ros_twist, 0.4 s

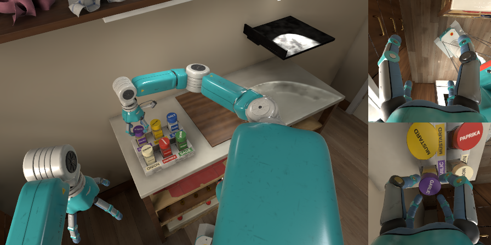R 526 -270 925, -1 -1 -100, 18 98 -1, 52, tips 0 -33 123, 33 0 123, 0 33 123, -33 0 123. L 445 126 1088, 0 0 -100, 0 -100 0, 126, tips 0 73 123, 73 0 123, 0 -73 123, -73 0 123. Base. Camera 136 274 1659, 21 -63 -75, -96 -27 -5

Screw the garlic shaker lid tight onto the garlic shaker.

right_twist: {linear: {x: 0.000, y: 0.061, z: 0.163}, angular: {x: 0.00, y: -0.01, z: 0.31}}
right_gripper: {position: 0.069}
right_thumb: {thumb_x: 0.000, thumb_y: -0.010, thumb_z: 0.000}
right_index: {index_x: 0.010, index_y: 0.000, index_z: 0.000}
right_middle: {middle_x: 0.000, middle_y: 0.010, middle_z: 0.000}
right_ring: {ring_x: -0.010, ring_y: 0.000, ring_z: 0.000}
left_twist: {linear: {x: 0.000, y: 0.000, z: 0.000}, angular: {x: 0.00, y: 0.00, z: 0.00}}
left_gripper: {position: 0.126}
left_thumb: {thumb_x: 0.000, thumb_y: 0.000, thumb_z: 0.000}
left_index: {index_x: 0.000, index_y: 0.000, index_z: 0.000}
left_middle: {middle_x: 0.000, middle_y: 0.000, middle_z: 0.000}
left_ring: {ring_x: 0.000, ring_y: 0.000, ring_z: 0.000}
cmd_vel: {linear: {x: 0.000, y: 0.000}, angular: {z: 0.000}}
